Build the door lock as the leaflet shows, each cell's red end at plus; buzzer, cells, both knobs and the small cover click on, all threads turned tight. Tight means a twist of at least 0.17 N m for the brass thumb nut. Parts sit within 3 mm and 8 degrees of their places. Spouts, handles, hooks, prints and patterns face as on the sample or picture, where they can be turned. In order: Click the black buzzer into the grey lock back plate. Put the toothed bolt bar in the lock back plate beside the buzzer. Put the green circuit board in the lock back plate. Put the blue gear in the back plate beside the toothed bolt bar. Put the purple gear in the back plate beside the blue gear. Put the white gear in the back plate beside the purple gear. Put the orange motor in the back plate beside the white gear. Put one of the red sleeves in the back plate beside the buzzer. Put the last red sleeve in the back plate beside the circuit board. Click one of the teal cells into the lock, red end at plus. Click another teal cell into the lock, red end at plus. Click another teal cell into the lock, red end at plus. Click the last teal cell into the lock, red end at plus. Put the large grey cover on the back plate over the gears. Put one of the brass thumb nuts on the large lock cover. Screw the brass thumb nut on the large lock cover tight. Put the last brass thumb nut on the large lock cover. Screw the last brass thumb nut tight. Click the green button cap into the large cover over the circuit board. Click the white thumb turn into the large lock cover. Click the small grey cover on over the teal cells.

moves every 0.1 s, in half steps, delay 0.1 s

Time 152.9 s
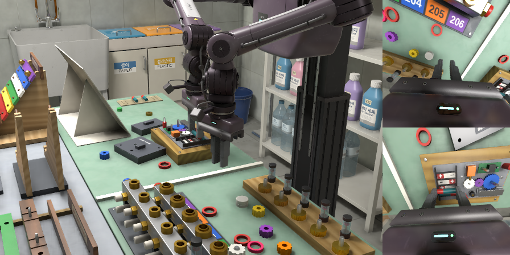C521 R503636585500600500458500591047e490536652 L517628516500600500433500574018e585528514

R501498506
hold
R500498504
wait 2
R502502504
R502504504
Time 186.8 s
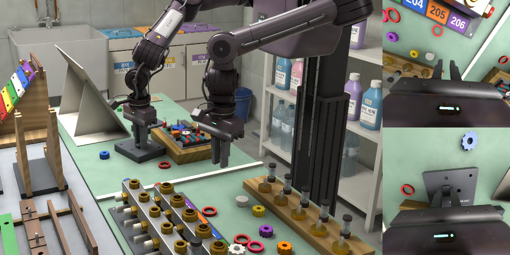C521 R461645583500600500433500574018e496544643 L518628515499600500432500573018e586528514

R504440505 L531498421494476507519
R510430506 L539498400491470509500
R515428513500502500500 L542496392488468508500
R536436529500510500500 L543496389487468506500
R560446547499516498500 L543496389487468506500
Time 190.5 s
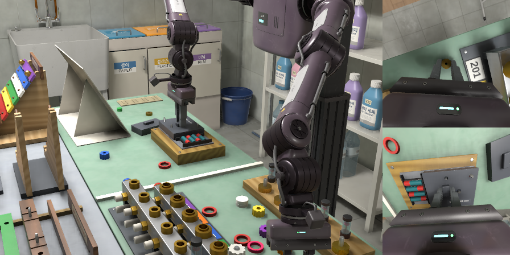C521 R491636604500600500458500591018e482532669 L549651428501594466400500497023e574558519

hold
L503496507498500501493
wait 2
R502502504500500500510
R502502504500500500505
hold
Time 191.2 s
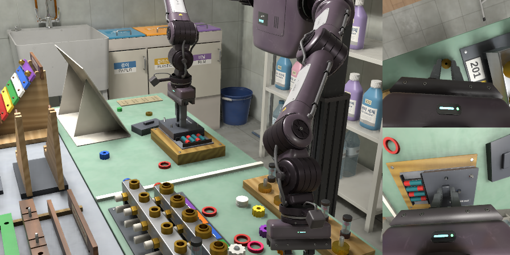C521 R491636604500600500458500591018e482532669 L550651428501594466400500497023e575557519

hold
hold
hold
hold
hold
R501490502 L503488507
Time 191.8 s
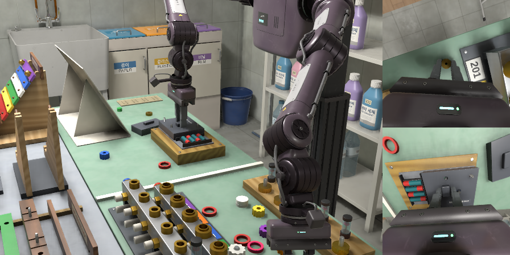C521 R491636604500600501458500591023e482532669 L550651428501594466400500497023e575557519

R499480503 L504480509
R497468508498498501500 L501458522500496500500
R494464520500492500500 L496440539500490500500
R486474544500480500500 L490430567500484500500e566446476
R473488566500470500514 L481432591502478499500
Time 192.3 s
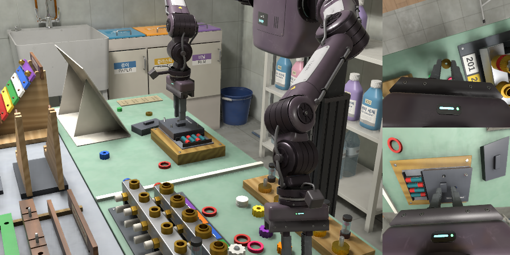C521 R490629607500600500453500588023e482528672 L549642433503594465400500491023e584546514

R462498584500462500500 L474436605502474499500
R453500602500454500500 L471446616502470499500
R450500610500448500500 L470464620502468499500
R451500612500446500500e511476588 L471484622502466499500
R452502609500446500500e515490592 L471496622502466499500
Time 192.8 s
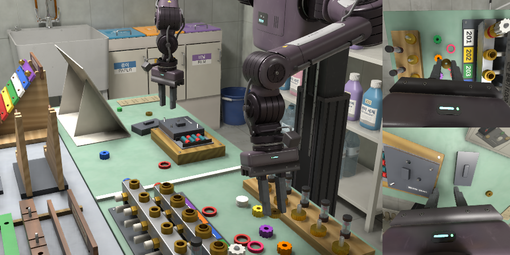C521 R478629632500600500421500562037e481523695 L541627462511594467406499466023e598538512

R454506608500446500500e517522598 L469502623502468499500e453486500
R453524611500446500500e520546599 L470504625502468499500e438470509
R451544612500448500500e523548582 L470500625502466499500e428462512
R454560604500452500500e522548560 L472500624502466499500e422462517
R461564587500456500500e519552544 L473502621502466499500e420466522
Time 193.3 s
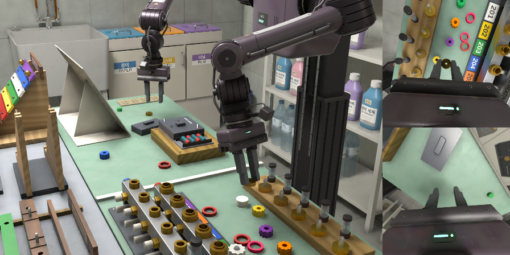C521 R465636662500600500401500517037e487529721 L533627494521594472421499439023e587533513

R474554561501470502500e510542526 L472502619502468499500e417464530
R489534532501484502500e502524508 L472502619502468499500e414464538
R496516511 L472500619502466499500e418474541
L472500619500466500500e423484543
L472500619500468500500e428490545
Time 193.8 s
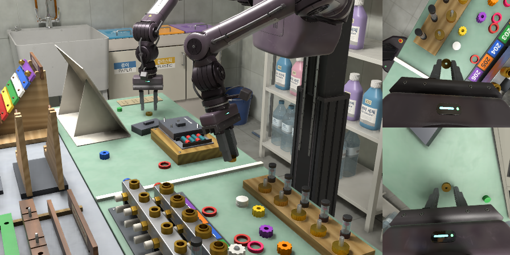C521 R459647674500600500400500497037e490537729 L525627527528594480444500417023e567523521

L472500619502468499500e432496548
L470498620503466501500e434496553
L471500617501466502500e438498556
L471500617500468500500e443506553
L471500617502468499500e446506559
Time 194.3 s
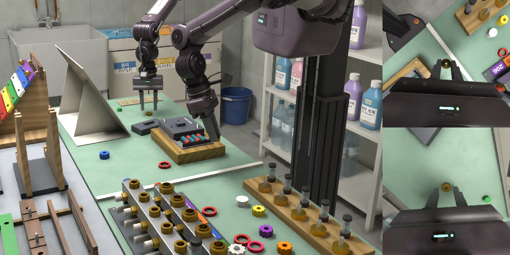C521 R459647674500600500400500497037e490537729 L516628560533594490472499404023e549521535

L471500616501468502500e449508561
L471498616501468502500e457520554
L473498612501468502500e460528552
L473500603500470500500e465526552
L479504578500478500500
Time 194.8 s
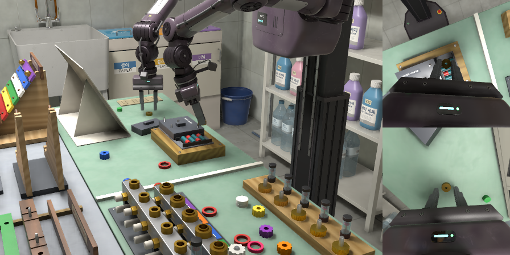C521 R459647674500600500400500498037e490537729 L508628592534594500502499400023e536525550

L489510547503486501500
L499512521
L502510504
hold
L504500498
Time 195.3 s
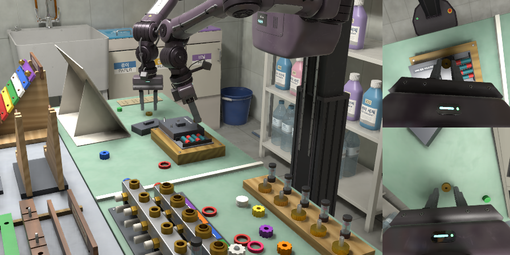C521 R459647673500600500400500498037e490537729 L505630601534594504511500401023e532529556

hold
hold
hold
hold
R504498498 L503500496
R505498496 L505500496
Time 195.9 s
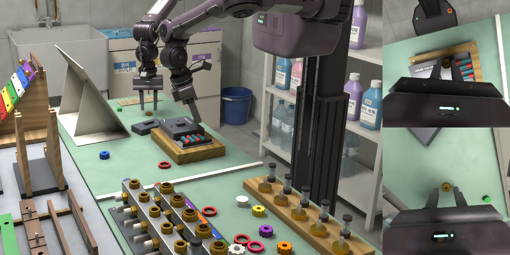C521 R459647674500600500400500498037e490537729 L505630601534594504511500401023e532529556

L505500496
hold
hold
R502500499 L504500498
R502506499 L502502499
R502514499 L502508499
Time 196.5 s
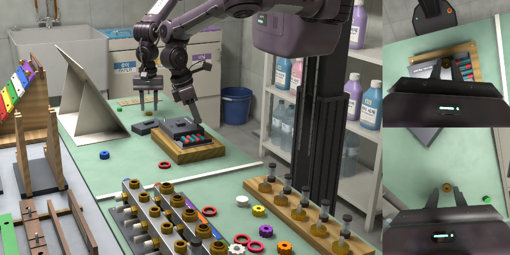C521 R459647673500600500400500498037e490537728 L505631601534594504511500401023e532530555

R502518499 L504514498
R504514498 L504514498
R502508499 L504510498
L502506499
hold
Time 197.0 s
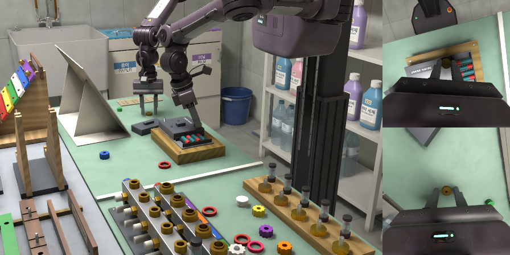C521 R459651673500600500400500497037e489539727 L505634600534594504510500401023e532532556

hold
R502500499500500500480
hold
hold
hold
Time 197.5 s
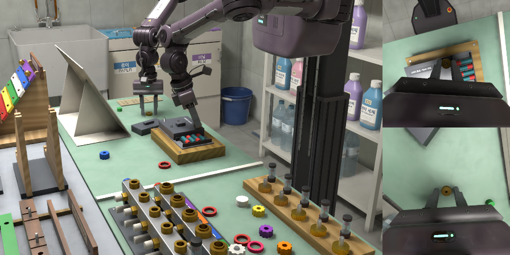C521 R459651673500600500400500497035e489539727 L505634600534594504510500401023e532532556

hold
hold
R502498499500500500493
hold
hold
R504498498500500500504 L502498499
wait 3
L502498499500500500510
L502498499500500500506
hold
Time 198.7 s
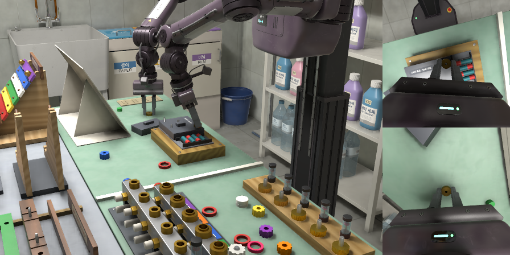C521 R460651673500600500400500497023e489539727 L505634600534594504510500401023e532532556

hold
L504500498
L504502498500500504500
L504502498497500512500
L504500498496500524500
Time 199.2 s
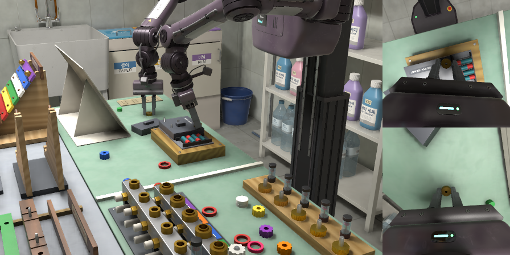C521 R459651673500600500400500497023e489539727 L505634600532595503510500401029e532532555

L502498499496500533500
L502498499497500537500
L503498501498500534500
L503498501498500523500
L502498499499500512500
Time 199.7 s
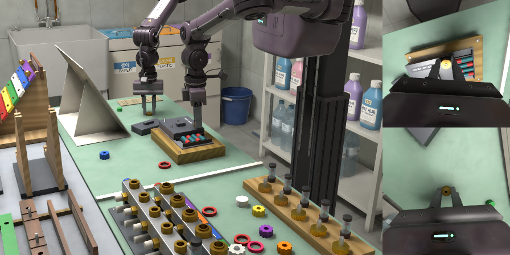C521 R460651673500600500400500497023e489539727 L505634600503600500511500401029e538530546

hold
hold
L502498499500500500488
hold
hold
hold
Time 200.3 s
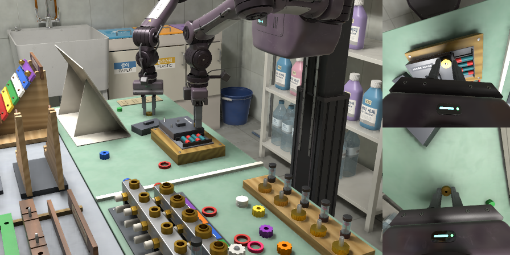C521 R459651673500600500400500497023e489539727 L505634600500600500511500401024e538529545

hold
hold
L504500498500532500493e498488505
L504500498500566500500
L504500498500590500500e494474516
L504500498500606500500
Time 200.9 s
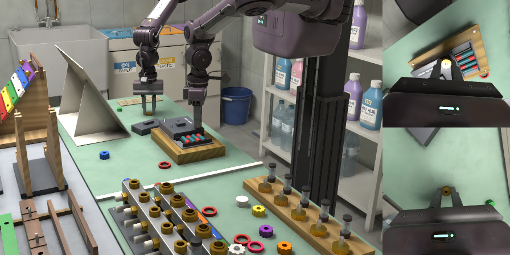C521 R460651673500600500400500497023e489539727 L505634600500600500478500403023e538527546

R502498499 L504500498500614500500e493468523
L504500498500616500500
L504500498500616500500
L504500498500616500500e495468527
L504500498500616500500
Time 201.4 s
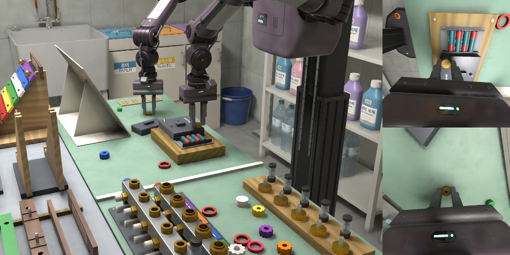C521 R459651673500600500400500497023e489539727 L505634600500600500403500474023e537518551

L504500498500616500500e497480521
L504500498500616500500e497492512
L504500498500616500500e497502504
L504500498500616500500e497504504
L504500498500616500500e498498505
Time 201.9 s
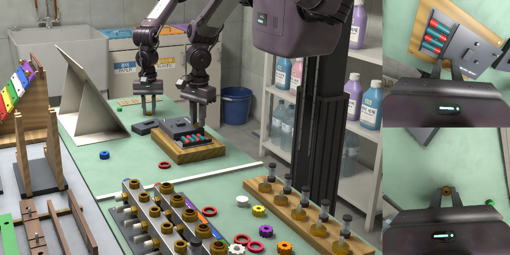C521 R459651673500600500400500497023e489539727 L505634600500600500434500575023e536513555

L504500498500616500500e497504504
L504500498500616500500e497510499
L504500498500616500500e497502504
L504500498500612500510e497504504
L504500498500598500506e497502504
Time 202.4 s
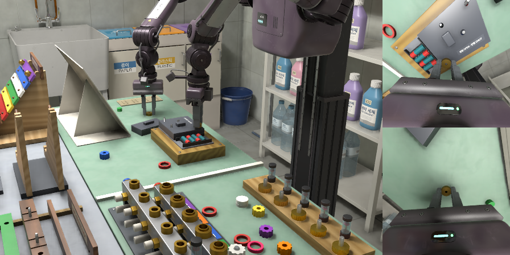C521 R459651673500600500400500497023e489539727 L505634600500600500537500593023e536513555

L504500498500578500500e498510496
L504500498500546500500
L504500498500510500500
L502498499500470500500
L501498502500434500500
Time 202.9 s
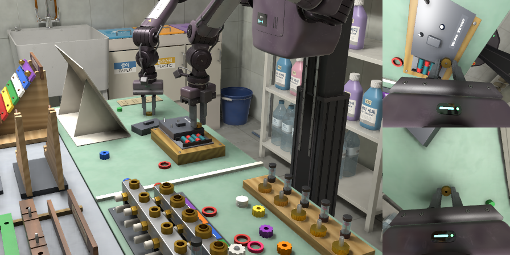C521 R459651673500600500400500497023e489539727 L505634600500600500572500569029e537513555

L500498500498408501500
L504500498498390501500
L504500498501384502500
L502498499501382502500
L502498499500382500500e502530486
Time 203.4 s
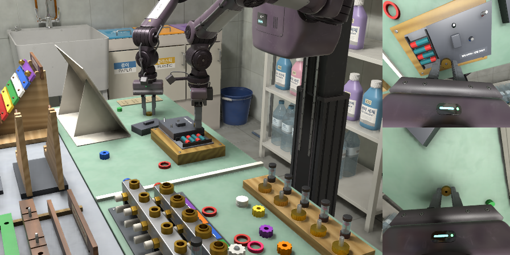C521 R459651673500600500400500497023e489539727 L505634600500600500485500599029e537522549

L502500499500382500500
L502500499500382500500
L504500500500384500500e501528493
L504498498500384500500e502518495
L502498499500382500500
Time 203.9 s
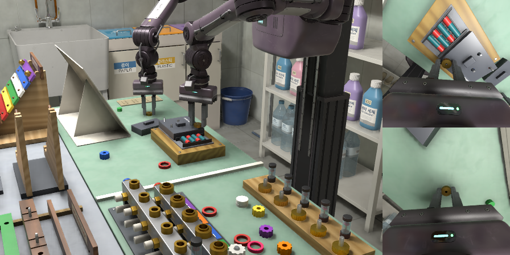C521 R459651673500600500400500497023e489539727 L505634600500600500405500530029e539530544

L504500498500382500500
L502498499500382500500e504530494
L502498499500382500500
L503500501500382500500e499514498
Re496502495 L504500500500382500500e495494504
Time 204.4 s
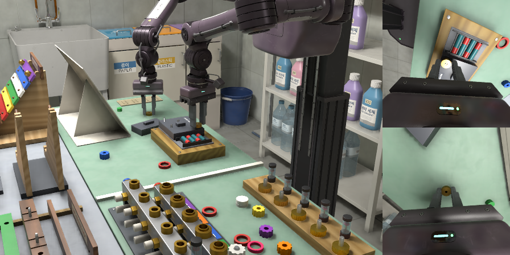C521 R459651673500600500400500497023e489539727 L505634600500600500432500427029e540538542

Re498500496 L502498499500386500500e497494504
L502498499500400500500
L504500498500420500500
L504500498500454500500
hold
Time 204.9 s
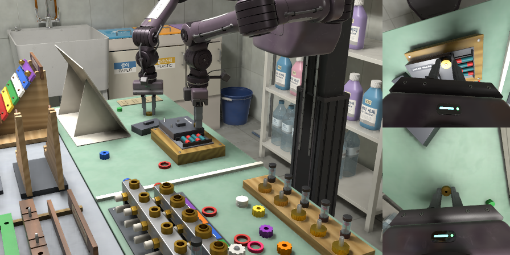C521 R459651673500600500400500498023e489539727 L505634600500600500515500401029e540540541

hold
hold
hold
L493498503
L483500506
L478500506
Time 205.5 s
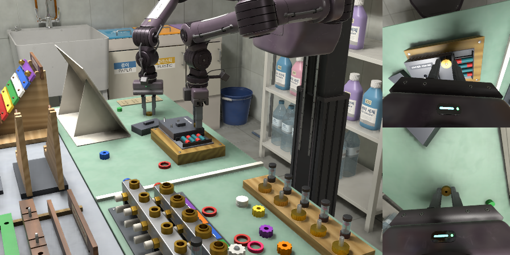C521 R459651673500600500400500497023e489539727 L504634601500600500518500402029e540540542

L480500509
L486500518
L494500525
L502500528
L507500525e487498519
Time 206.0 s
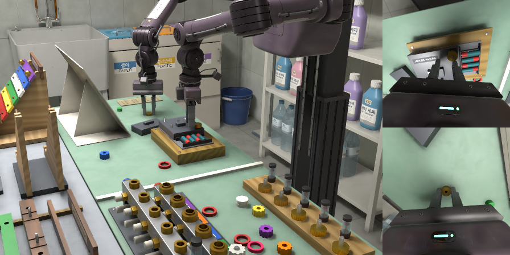C521 R459651673500600500400500497023e489539727 L499634603500600499518499402029e537540546

L514500520
L521500517
L527500510
L530500503
L530500499
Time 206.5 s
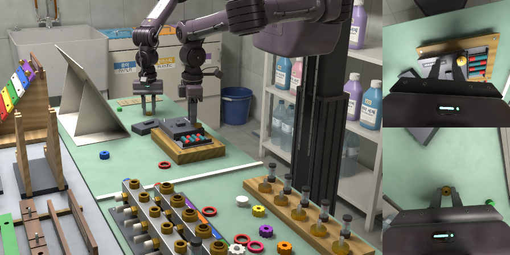C521 R459651673500600500400500498023e489539727 L501634609500600500517500401029e535540549

L528500498
L526500494
L525502488
L521502479
L514502473
